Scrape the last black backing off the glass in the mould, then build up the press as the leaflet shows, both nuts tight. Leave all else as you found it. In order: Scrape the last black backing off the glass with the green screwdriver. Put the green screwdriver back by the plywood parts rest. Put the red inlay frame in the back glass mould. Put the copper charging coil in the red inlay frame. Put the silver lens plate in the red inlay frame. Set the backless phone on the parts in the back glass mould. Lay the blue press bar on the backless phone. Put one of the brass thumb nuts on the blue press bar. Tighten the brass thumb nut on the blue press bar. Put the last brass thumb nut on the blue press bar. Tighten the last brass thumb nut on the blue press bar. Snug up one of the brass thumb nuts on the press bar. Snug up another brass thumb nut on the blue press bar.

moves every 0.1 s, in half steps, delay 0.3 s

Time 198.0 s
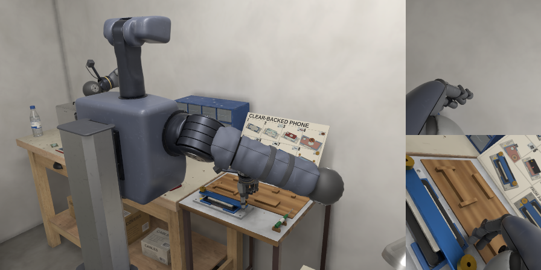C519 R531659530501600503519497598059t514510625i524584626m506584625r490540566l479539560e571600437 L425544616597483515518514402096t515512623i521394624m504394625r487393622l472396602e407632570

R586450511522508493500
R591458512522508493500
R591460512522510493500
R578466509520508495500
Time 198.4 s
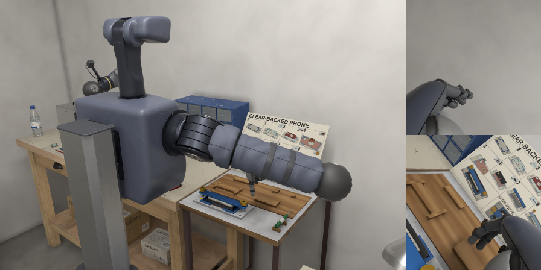C519 R545646532505598518524481595059t514510625i524584626m506584625r490540566l479539560e572592428 L424544616597483515518514403096t515512623i521394624m504394625r487393622l472396602e407632570

R556476506514506497500
R532486505508504498500
R512494502
R502500500
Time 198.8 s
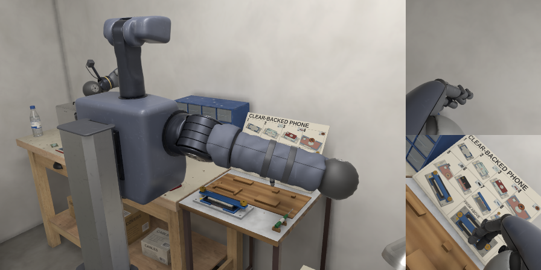C519 R562638535510595531528467590059t514510625i524584626m506584625r490540566l479539560e571587421 L424544616597483515518514402096t515512623i521394624m504394625r487393622l472396602e407632570

hold
hold
hold
hold
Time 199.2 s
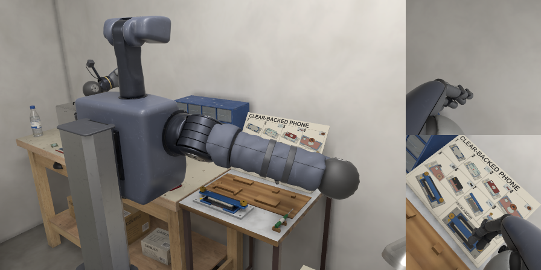C519 R564637535511594532529466590059t514510625i524584626m506584625r490540566l479539560e571586420 L424544616597483515518514402096t515512623i521394624m504394625r487393622l472396602e407632570

hold
hold
hold
hold
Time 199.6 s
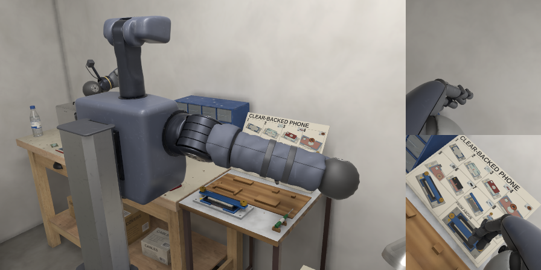C519 R564637535511594532529466590059t514510625i524584626m506584625r490540566l479539560e571586420 L424544616597483515518514403096t515512623i521394624m504394625r487393622l472396602e407632570

hold
hold
hold
hold
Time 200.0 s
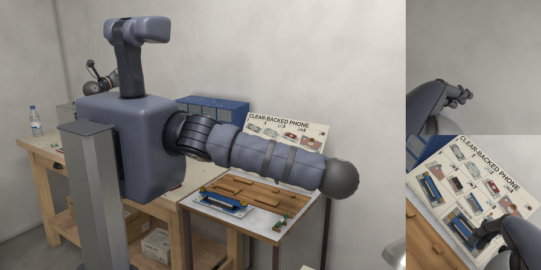C519 R564637535511594532529466590059t514510625i524584626m506584625r490540566l479539560e571586420 L424544616597483515518514403096t515512623i521394624m504394625r487393622l472396602e407632570

done
